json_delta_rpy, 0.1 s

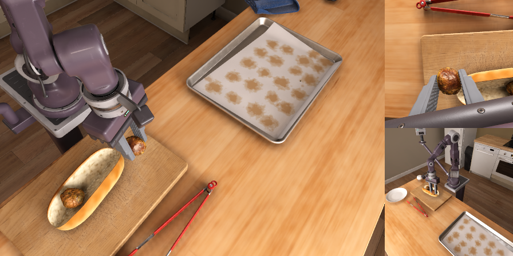R 383 -2 129, 10 11 -99, 22 -97 -8, 36. Camera 628 -176 635, -30 47 -83, 78 63 7

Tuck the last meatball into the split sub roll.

{"arm": {"position": {"x": -8.8, "y": -19.2, "z": -3.2}, "rotation": {"roll": -1.6, "pitch": 1.1, "yaw": -0.9}, "grip": 0.32}}
